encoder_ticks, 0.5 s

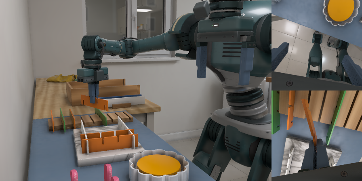R joints 67 65 -67 110 -98 95 -66, 422 -316 113, 0 1 -100, -95 -31 0, 3. L joints 103 54 -77 134 -68 101 -98, 298 182 253, 0 0 -100, 0 -100 0, 110. Torso joints 423. Base. Camera 721 576 324, -46 -87 -19, -88 47 0
2808,2789,1290,3295,934,3131,1296,3,3218,2668,1169,3568,1272,3200,935,110,423,0,0,2048

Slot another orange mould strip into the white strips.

2853,2584,1240,3276,901,3170,1033,0,3218,2668,1170,3567,1273,3200,934,110,422,0,0,2048
